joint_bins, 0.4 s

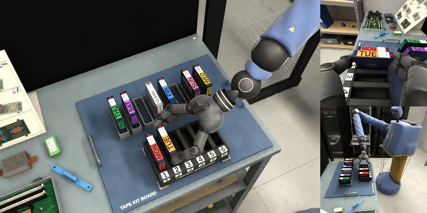R joints 114 0 -122 108 -2 -16 -152, 642 439 123, 20 82 -53, 97 -23 0, 95, tips 0 -61 176, 15 57 178, -15 57 178. Torso joints 600. Base. Camera 322 666 900, 46 -30 -84, -60 -80 -4

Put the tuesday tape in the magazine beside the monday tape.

122 127 125 126 131 125 123 136 128 128 128 128 128 128 128 128 128 128 128 128 128
